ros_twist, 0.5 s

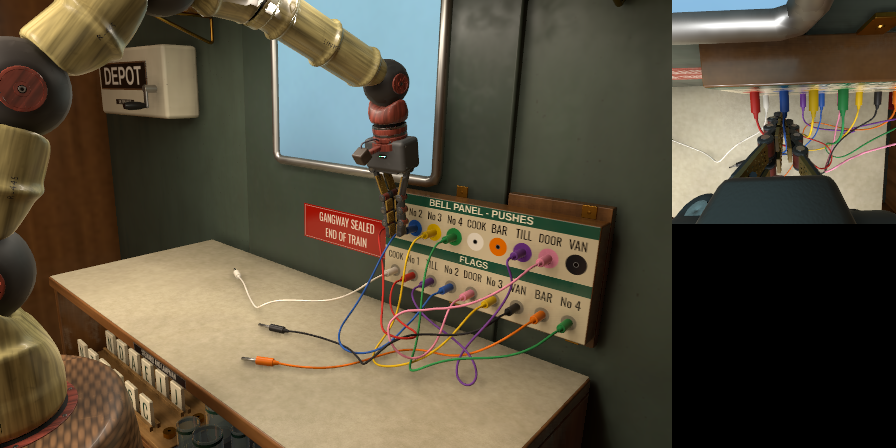R 704 127 223, 17 6 -98, 34 -94 0, 3. Base. Camera 157 -710 486, 43 87 -25, 90 -44 1

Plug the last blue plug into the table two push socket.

twist: {linear: {x: -0.022, y: -0.009, z: -0.003}, angular: {x: 0.01, y: 0.00, z: 0.01}}
gripper: {position: 0.028}
cmd_vel: {linear: {x: 0.001, y: 0.000}, angular: {z: 0.000}}
